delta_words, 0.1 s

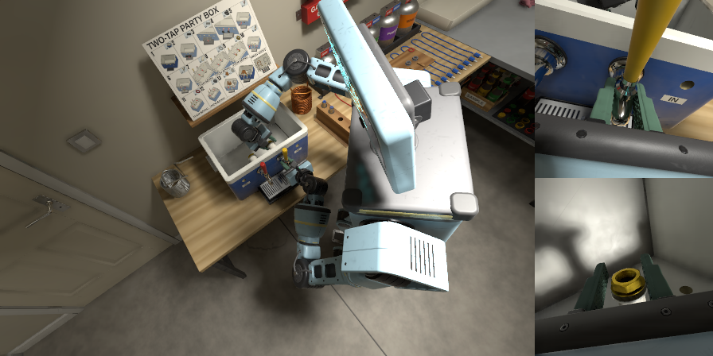R -138 932 673, 39 88 26, 74 -47 48, 42. L -67 916 558, -53 36 77, 83 0 56, 23. Base. Camera 1079, -14 87 46, 99 16 0

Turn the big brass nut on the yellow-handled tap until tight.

R left 1 down 1 tipnear 8 tipleft 12 L right 0 tipaway 0 close 23 B500500500
